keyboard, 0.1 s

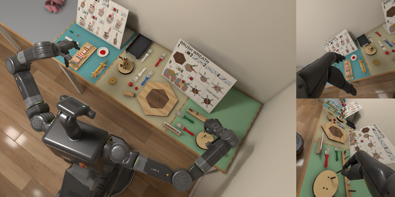R 331 1286 325, -1 100 3, -43 -3 90, 0, tips 16 38 125, 16 55 126, 7 44 67, -10 42 60, -22 40 54. L -408 1047 667, 0 100 0, -37 0 -93, 96, tips 15 12 123, 21 -106 124, 4 -106 125, -13 -107 122, -28 -104 102. Base. Camera 1419, 0 93 38, 100 0 0

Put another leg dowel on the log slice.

R> a1 f10 s4
